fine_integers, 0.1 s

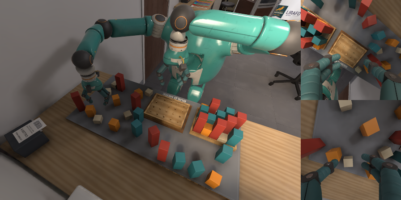R 603 -299 882, 0 0 -100, -46 89 1, 56, tips 0 -40 146, 12 33 147, -12 33 147. L 460 21 1038, 0 1 -100, 58 -82 0, 56, tips 0 40 145, 12 -33 146, -12 -33 146. Base. Camera 900 151 1406, -61 -31 -73, -48 88 2
60335,-29934,88195,7418,-30510,-83,5567,0,-3952,14575,1151,3325,14668,-1152,3325,14668,45953,2057,103842,-29880,-9529,-50,5573,0,3980,14526,1152,-3303,14603,-1152,-3303,14603,0,0,0

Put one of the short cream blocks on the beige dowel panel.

62779,-29538,86595,7430,-30559,-16,4364,0,-2852,14375,1151,2825,14568,-1151,2825,14568,46426,3796,101542,-29339,-11079,-45,4367,0,2880,14426,1152,-2803,14603,-1151,-2803,14603,-3,-4,-2
